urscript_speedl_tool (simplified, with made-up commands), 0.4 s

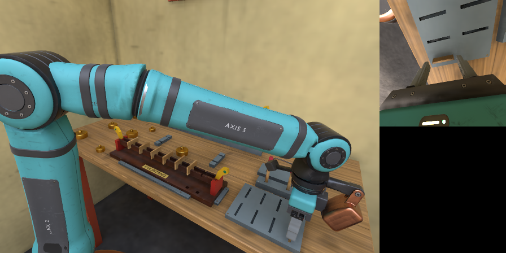R 270 426 362, 0 100 0, 56 0 83, 66. Base. Camera 479, 1 41 91, 100 -1 0

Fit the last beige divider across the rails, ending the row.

speedl(in_tool([-0.001, 0.001, 0.038, 0.00, 0.00, 0.00]), a=5)
rq_move(103)
set_base([0.000, 0.000, 0.000])
